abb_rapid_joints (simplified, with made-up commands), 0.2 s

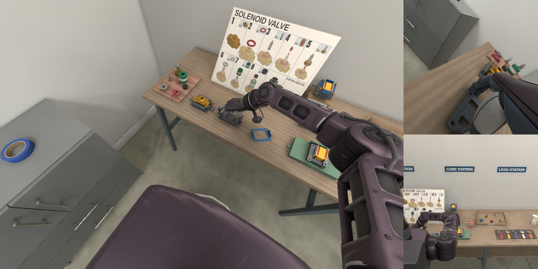R joints 76 7 -101 66 112 -46 -52, 488 132 711, 0 1 -100, -14 99 1, 73, tips 13 -3 104, 20 82 105, 5 82 105, -8 34 55, -17 33 50. Torso joints 532. Base. Camera 107 34 1236, 42 26 -87, 53 -85 0
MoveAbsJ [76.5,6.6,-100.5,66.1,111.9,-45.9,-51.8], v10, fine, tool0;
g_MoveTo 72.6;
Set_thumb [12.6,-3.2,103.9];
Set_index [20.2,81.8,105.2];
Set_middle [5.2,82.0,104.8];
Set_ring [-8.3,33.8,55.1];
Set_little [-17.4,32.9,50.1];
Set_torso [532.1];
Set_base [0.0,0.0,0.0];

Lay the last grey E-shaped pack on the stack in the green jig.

MoveAbsJ [76.5,6.5,-100.7,65.9,111.8,-46.1,-51.6], v10, fine, tool0;
g_MoveTo 55.6;
Set_thumb [12.6,5.0,104.9];
Set_index [19.8,79.2,106.2];
Set_middle [5.2,76.9,105.4];
Set_ring [-8.4,33.7,55.2];
Set_little [-17.1,33.0,50.3];
Set_base [0.1,-0.1,0.0];
